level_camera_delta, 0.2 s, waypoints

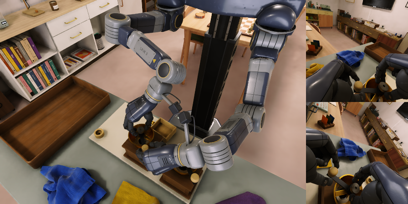R -62 540 379, 0 100 0, -95 0 -32, 25, tips 14 27 124, 24 67 126, 6 67 125, -10 42 56, -22 42 51. L -41 543 308, -36 67 65, 87 -1 49, 16, tips 15 -25 125, 16 -69 126, 6 -43 74, -10 -40 66, -21 -39 59. Base. Camera 1515, -3 73 69, 100 4 0

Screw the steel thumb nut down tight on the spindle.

R500499500500445499505t500498500i500503500m500502500r500498505l500498504 L500500500500500500499t500500500i500501500m500500500r500500500l500499500 B500500500
